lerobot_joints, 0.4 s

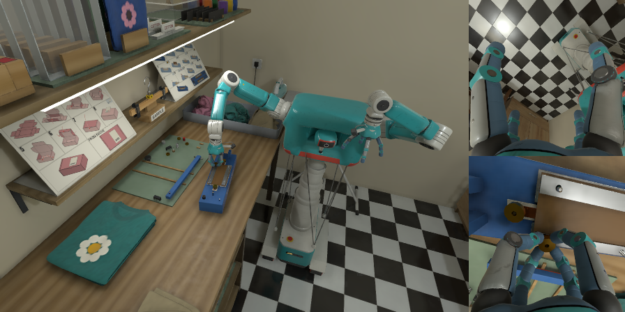R joints -40 126 22 101 -61 61 -143, 378 -512 912, 1 1 -100, 90 -43 0, 16, tips 0 -15 123, 15 0 123, 0 15 122, -15 0 123. L joints 107 47 -53 94 -66 115 -11, 399 131 1164, 1 0 -100, 0 -100 0, 126, tips 0 73 123, 73 0 123, 0 -73 123, -73 0 123. Torso joints 382. Base. Camera 1438 -102 1773, -78 -23 -58, -31 95 4
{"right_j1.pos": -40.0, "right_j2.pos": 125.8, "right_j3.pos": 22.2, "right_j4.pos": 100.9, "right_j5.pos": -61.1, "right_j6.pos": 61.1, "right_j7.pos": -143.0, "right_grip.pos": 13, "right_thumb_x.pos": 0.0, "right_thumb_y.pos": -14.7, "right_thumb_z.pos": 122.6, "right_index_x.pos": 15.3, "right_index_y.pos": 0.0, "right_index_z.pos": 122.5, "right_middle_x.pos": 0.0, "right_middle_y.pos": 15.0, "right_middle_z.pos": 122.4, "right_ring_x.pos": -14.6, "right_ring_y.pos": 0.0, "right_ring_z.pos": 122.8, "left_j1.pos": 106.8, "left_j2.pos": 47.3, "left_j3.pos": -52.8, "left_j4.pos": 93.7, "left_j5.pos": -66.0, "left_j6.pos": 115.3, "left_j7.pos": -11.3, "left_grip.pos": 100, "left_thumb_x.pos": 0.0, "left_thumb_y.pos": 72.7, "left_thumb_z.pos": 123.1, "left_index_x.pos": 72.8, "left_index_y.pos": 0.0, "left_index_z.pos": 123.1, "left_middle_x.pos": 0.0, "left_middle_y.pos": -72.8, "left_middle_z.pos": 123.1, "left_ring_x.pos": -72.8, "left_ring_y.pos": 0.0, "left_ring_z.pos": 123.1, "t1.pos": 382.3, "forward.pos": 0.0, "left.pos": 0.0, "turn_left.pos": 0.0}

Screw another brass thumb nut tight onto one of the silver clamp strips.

{"right_j1.pos": -37.4, "right_j2.pos": 128.2, "right_j3.pos": 17.7, "right_j4.pos": 101.2, "right_j5.pos": -59.0, "right_j6.pos": 58.8, "right_j7.pos": -113.0, "right_grip.pos": 1, "right_thumb_x.pos": 0.0, "right_thumb_y.pos": -0.1, "right_thumb_z.pos": 114.1, "right_index_x.pos": -5.3, "right_index_y.pos": -1.0, "right_index_z.pos": 110.5, "right_middle_x.pos": 0.0, "right_middle_y.pos": -5.5, "right_middle_z.pos": 110.3, "right_ring_x.pos": 6.9, "right_ring_y.pos": -1.0, "right_ring_z.pos": 109.8, "left_j1.pos": 106.8, "left_j2.pos": 47.3, "left_j3.pos": -52.8, "left_j4.pos": 93.7, "left_j5.pos": -66.0, "left_j6.pos": 115.3, "left_j7.pos": -11.4, "left_grip.pos": 100, "left_thumb_x.pos": 0.0, "left_thumb_y.pos": 72.7, "left_thumb_z.pos": 123.1, "left_index_x.pos": 72.8, "left_index_y.pos": 0.0, "left_index_z.pos": 123.1, "left_middle_x.pos": 0.0, "left_middle_y.pos": -72.8, "left_middle_z.pos": 123.1, "left_ring_x.pos": -72.8, "left_ring_y.pos": 0.0, "left_ring_z.pos": 123.1, "t1.pos": 382.3, "forward.pos": -0.1, "left.pos": 0.0, "turn_left.pos": 0.0}
